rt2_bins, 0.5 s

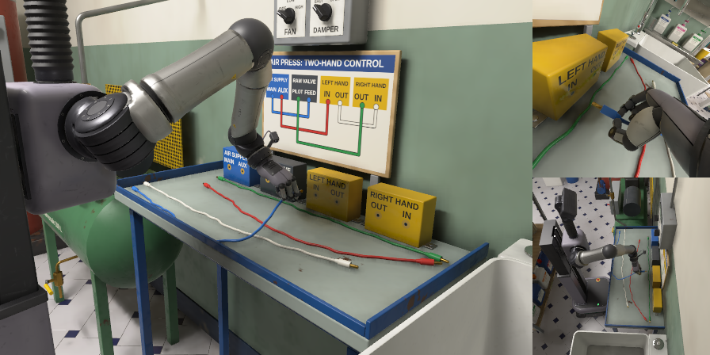R 506 -179 50, 38 -7 -92, -22 -98 -1, 0, tips 15 29 90, 16 45 92, 6 38 53, -8 36 48. Base. Camera -270 -772 386, 73 63 -27, 66 -75 1

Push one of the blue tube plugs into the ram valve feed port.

0 146 190 122 132 139 138 255 128 128 128 128 128 128 128 128 128 128 128 128 128 128 128
